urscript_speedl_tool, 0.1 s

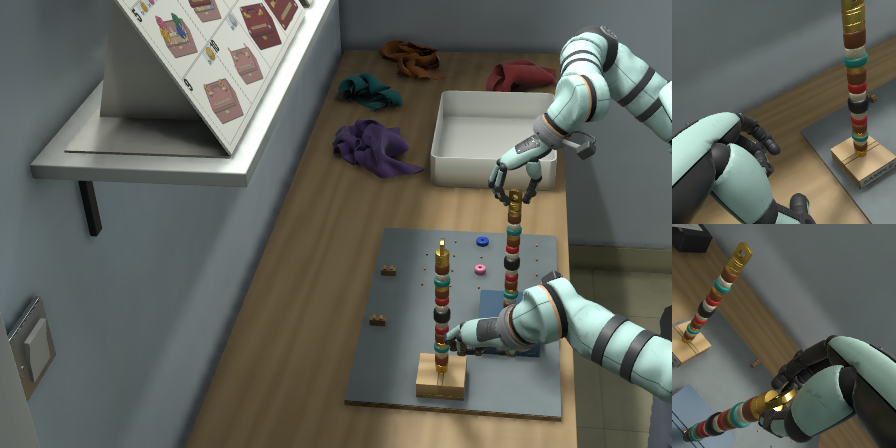R 256 883 1437, 0 100 0, -100 0 5, 21, tips 11 22 104, 18 55 104, 3 57 105. L 166 980 1158, 8 91 42, 98 0 -19, 29, tips 13 -11 91, 13 -68 91, 5 -37 62. Base. Camera 1176, -3 54 84, 100 5 0

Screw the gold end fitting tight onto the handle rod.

speedl(in_tool([-0.004, -0.005, -0.008, 0.00, -0.02, -0.59]), a=5) # right
rq_move(187) # right
set_thumb([0.007, -0.012, 0.001]) # right
set_index([0.000, 0.010, 0.005]) # right
set_middle([0.000, 0.000, 0.000]) # right
speedl(in_tool([0.000, 0.000, 0.000, 0.00, 0.00, 0.00]), a=5) # left
rq_move(164) # left
set_thumb([0.000, 0.000, 0.000]) # left
set_index([0.000, 0.000, 0.000]) # left
set_middle([0.000, 0.000, 0.000]) # left
set_base([0.000, 0.000, 0.00])
